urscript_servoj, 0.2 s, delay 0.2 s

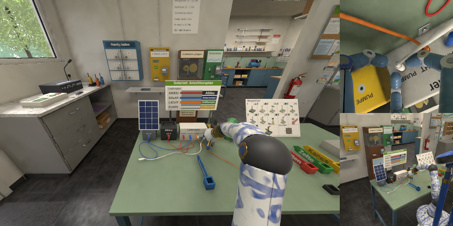R joints 26 26 11 93 32 29 -76, 676 -102 803, 63 16 -76, 60 53 61, 28, tips 0 -23 133, 20 11 133, -18 9 131. Torso joints 272. Base. Camera 31 150 1327, 90 -1 -45, -1 -100 0
servoj([0.4501, 0.4557, 0.1996, 1.6310, 0.5521, 0.5050, -1.3288])
rq_move(205)
set_thumb([0.000, -0.023, 0.133])
set_index([0.020, 0.011, 0.133])
set_middle([-0.018, 0.009, 0.131])
set_torso([0.272])
set_base([0.000, 0.000, 0.0000])

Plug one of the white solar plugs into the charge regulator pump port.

servoj([0.4705, 0.4268, 0.2147, 1.6753, 0.5661, 0.4973, -1.3509])
rq_move(195)
set_thumb([0.000, -0.022, 0.133])
set_index([0.019, 0.011, 0.133])
set_middle([-0.025, 0.017, 0.135])
set_base([0.000, 0.000, 0.0001])
